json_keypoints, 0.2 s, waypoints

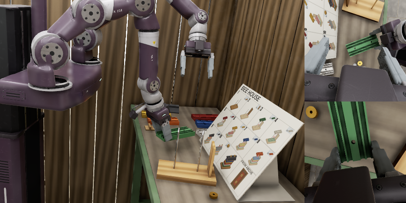R 422 12 74, 31 23 -92, 60 -80 1, 57. L 520 75 308, 7 -50 -86, -99 -13 0, 94. Base. Camera 440 -1078 555, -6 95 -31, 99 10 9
{"right": {"points": [384.9, -15.4, 184.9, 398.9, 42.9, 74.0, 445.5, -18.9, 74.4]}, "left": {"points": [512.2, 135.1, 411.1, 463.9, 67.5, 307.5, 577.0, 81.9, 308.1]}, "base": [0.0, 0.0, 0.000]}

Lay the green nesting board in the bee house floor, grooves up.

{"right": {"points": [383.2, -36.9, 235.0, 403.7, 17.8, 124.9, 440.1, -39.1, 124.1]}, "left": {"points": [511.8, 134.8, 411.3, 463.6, 67.3, 307.6, 576.7, 81.8, 308.2]}, "base": [-0.2, 0.1, 0.000]}
